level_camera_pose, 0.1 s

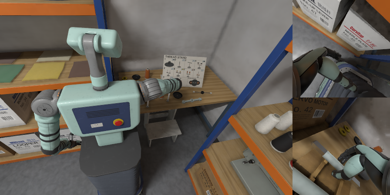R -61 865 902, -1 100 0, -23 -1 97, 31, tips 13 17 104, 18 61 105, 4 62 105. L -469 1152 567, 87 43 25, 50 -81 -32, 81, tips 13 10 103, 18 -89 104, 3 -89 105. Base. Camera 1657, 4 70 71, 100 -6 0
R485716475499600500477499597031t500500500i500500500m500500500 L383788392587543525550419468081t500500500i500500500m500500500 B500500500

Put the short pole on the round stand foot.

R485716475499600500477499597024t500504500i500495500m500496500
